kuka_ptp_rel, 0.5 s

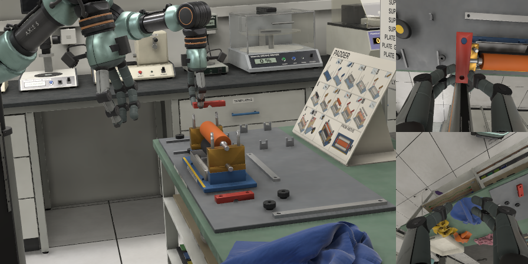R joints 15 8 111 9 -113 -96, 505 -267 1101, 21 1 -98, -16 99 -2, 35, tips 0 -26 145, 12 25 147, -12 25 147. L joints -11 36 114 35 -98 139, 362 368 998, 0 0 -100, 58 -81 0, 18, tips 0 18 145, 12 -17 146, -12 -17 146. Torso joints 924. Base. Camera 1108 -1245 1332, -41 88 -23, 91 41 -5

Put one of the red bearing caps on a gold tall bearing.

R: GRIP(34.4)
L: PTP_REL {A1 1.19, A2 -9.16, A3 1.58, A4 -9.72, A5 -4.65, A6 -2.49}
L: GRIP(3.1)
